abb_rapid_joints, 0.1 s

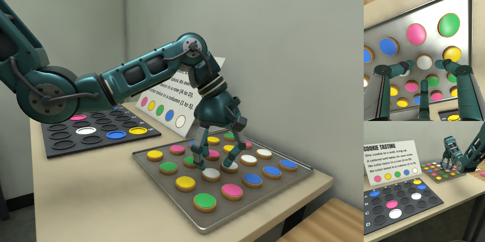R joints 25 26 90 -20 -80 -151, 509 -243 51, 0 0 -100, -54 84 0, 53, tips 0 -35 152, 30 17 153, -30 17 153. Torso joints 710. Base. Camera 140 -502 296, 67 66 -33, 72 -70 5
MoveAbsJ [25.1,25.7,89.5,-20.5,-80.5,-150.5], vmax, fine, tool0;
g_MoveTo 52.7;
Set_thumb [0.0,-34.7,152.4];
Set_index [30.0,17.3,152.5];
Set_middle [-30.0,17.3,152.5];
Set_torso [710.5];
Set_base [0.0,0.0,0.0];

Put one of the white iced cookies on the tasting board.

MoveAbsJ [26.2,25.0,88.2,-20.0,-78.4,-150.7], vmax, fine, tool0;
g_MoveTo 53.1;
Set_thumb [0.0,-35.2,152.4];
Set_index [30.1,17.0,152.9];
Set_middle [-30.1,17.0,152.9];
